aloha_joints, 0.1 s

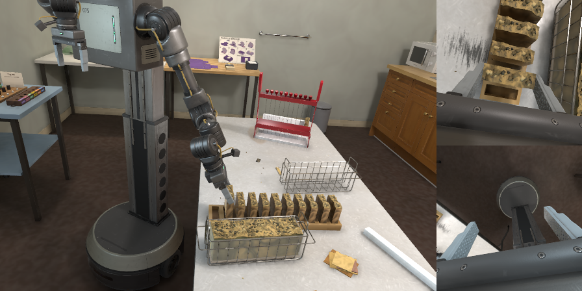R joints 129 -8 -98 121 -57 26 -137, 312 44 494, 0 0 -100, 0 -100 0, 110. L joints -15 19 42 99 -31 -97 111, 211 647 120, -24 41 -88, 86 50 0, 78. Torso joints 896. Base. Camera 1044 985 750, -81 -38 -44, -46 89 7
[-0.261, 0.336, 0.741, 1.731, -0.538, -1.695, 1.946, 0.71, 2.252, -0.137, -1.713, 2.105, -1.000, 0.452, -2.387, 1.00, 0.896, 0.000, 0.000, 0.000]

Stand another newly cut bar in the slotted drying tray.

[-0.266, 0.339, 0.728, 1.726, -0.535, -1.689, 1.957, 0.60, 2.252, -0.135, -1.713, 2.107, -1.000, 0.451, -2.387, 1.00, 0.896, 0.000, 0.000, 0.000]
